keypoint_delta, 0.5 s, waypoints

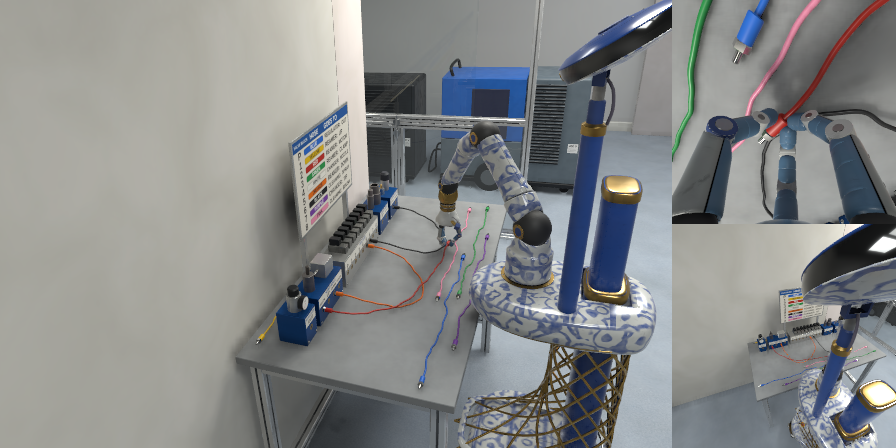R 369 1072 1901, 0 100 0, -96 0 28, 8, tips 0 -16 146, 8 8 144, -4 8 142. Base. Camera 1928, -3 45 89, 100 7 0

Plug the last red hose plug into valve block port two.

R443431498522501513479500489t500532479i470479471m525480475 B500500500
